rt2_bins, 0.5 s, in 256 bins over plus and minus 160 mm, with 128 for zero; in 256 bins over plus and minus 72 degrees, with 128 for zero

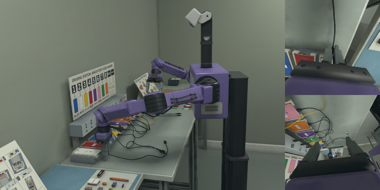R 362 -330 241, 12 56 -82, -98 21 0, 84. L 594 233 51, -1 -1 -100, 21 98 -1, 11. Base. Camera 262 1574 691, 9 -97 -24, -100 -8 -5

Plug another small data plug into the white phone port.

0 128 128 128 128 128 128 28 132 126 128 129 128 128 255 128 128 128
